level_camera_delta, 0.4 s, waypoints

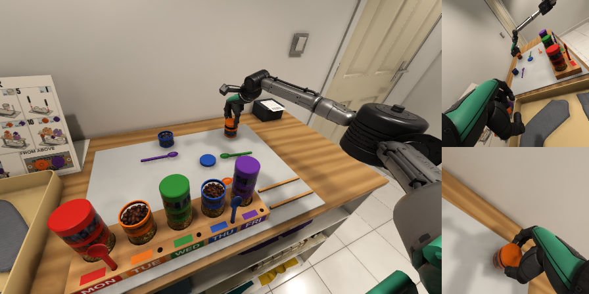R 65 358 631, -1 100 0, -38 0 92, 50, tips 15 15 124, 23 79 125, 5 79 125, -11 43 55, -22 42 51. L -528 229 164, 18 97 16, -69 24 -68, 16, tips 17 -25 106, 17 -68 108, 6 -43 74, -10 -40 66, -22 -39 59. Base. Head -23 31. Camera 440, 3 62 78, 100 -5 0

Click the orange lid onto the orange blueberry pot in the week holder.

R500526500500500500485t505552478i498471493m500474491r500499500l501499500 L500500500500500500501i500500500m500500500r500500500l500500500 B500500500
